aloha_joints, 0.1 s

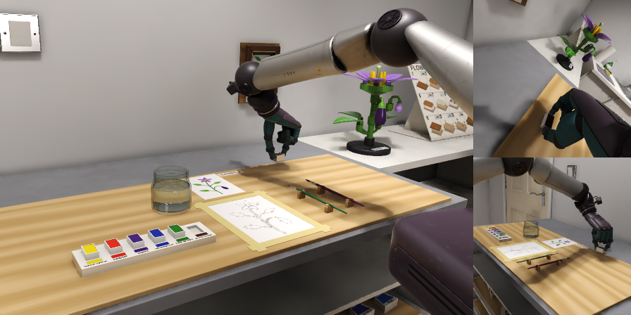R joints -7 72 42 45 99 -82 -73, 736 138 54, 2 -4 -100, 48 -88 4, 14, tips 15 26 124, 15 67 125, 7 44 64, -10 41 58, -21 41 52. Torso joints 696. Base. Camera -306 469 359, 94 -20 -28, -19 -98 4
[-0.116, 1.258, 0.726, 0.791, 1.729, -1.425, -1.281, 0.14, 0.015, 0.026, 0.124, 0.015, 0.067, 0.125, 0.007, 0.044, 0.064, -0.010, 0.041, 0.058, -0.021, 0.041, 0.052, 0.696, 0.000, 0.000, 0.000]

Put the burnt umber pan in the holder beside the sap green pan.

[-0.077, 1.116, 0.767, 1.001, 1.731, -1.402, -1.281, 0.00, 0.016, 0.035, 0.122, 0.017, 0.058, 0.122, 0.007, 0.045, 0.063, -0.011, 0.042, 0.057, -0.021, 0.041, 0.051, 0.696, 0.000, 0.000, 0.000]
